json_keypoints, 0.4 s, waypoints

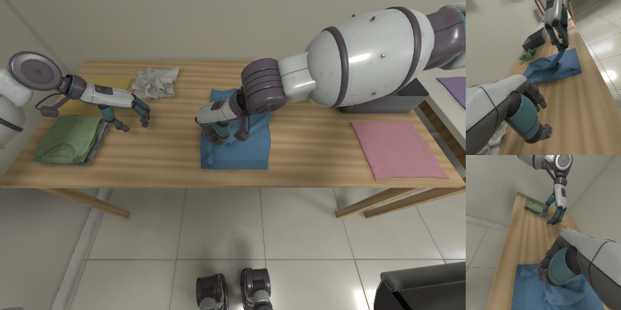R 525 11 925, 0 1 -100, 53 85 1, 0, tips 20 48 154, 29 59 154, 6 63 155. L 636 293 905, 0 1 -100, -34 94 1, 40, tips 21 -27 153, 30 -88 155, 6 -88 154. Base. Head -6 60. Camera 200 -8 1381, 50 -5 -86, -11 -99 0
{"right": {"points": [525.3, 10.6, 1045.3, 520.1, 2.8, 925.3, 530.7, 19.8, 925.4], "thumb": [19.9, 48.4, 153.8], "index": [28.5, 59.0, 153.6], "middle": [6.2, 62.5, 154.7]}, "left": {"points": [635.9, 292.5, 1025.0, 625.2, 321.6, 905.2, 646.1, 264.9, 904.8], "thumb": [20.9, -27.2, 152.9], "index": [29.8, -88.1, 154.7], "middle": [5.9, -88.0, 154.1]}, "base": [0.0, 0.0, 0.000], "head": [-0.106, 1.044]}

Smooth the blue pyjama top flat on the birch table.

{"right": {"points": [505.9, 56.1, 1012.2, 500.9, 48.8, 892.1, 511.3, 66.2, 892.3], "thumb": [24.9, 80.2, 140.3], "index": [28.7, 41.3, 145.7], "middle": [6.9, 53.1, 149.9]}, "left": {"points": [636.1, 293.2, 1024.8, 625.4, 322.2, 905.0, 646.4, 265.2, 904.7], "thumb": [21.8, -27.1, 153.1], "index": [29.8, -87.8, 154.9]}, "base": [0.1, 0.1, 0.000]}
